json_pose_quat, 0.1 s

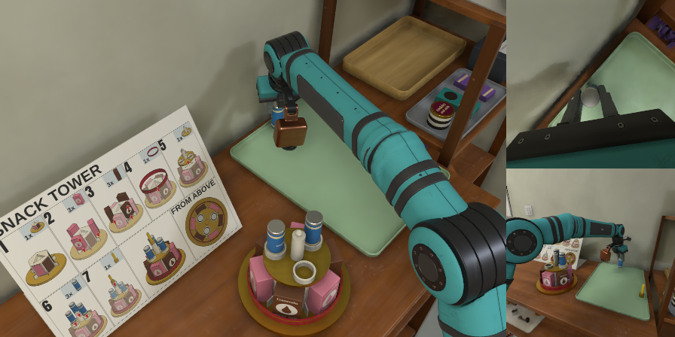R 1004 -292 71, 29 -17 -94, -50 -86 0, 30. Camera 305 364 918, 51 -42 -75, -64 -77 -1
{"arm": {"position": [1.004, -0.292, 0.071], "rotation": [0.046, 0.951, -0.256, 0.165], "gripper": 0.030}}

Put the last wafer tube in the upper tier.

{"arm": {"position": [1.004, -0.292, 0.078], "gripper": 0.025}}
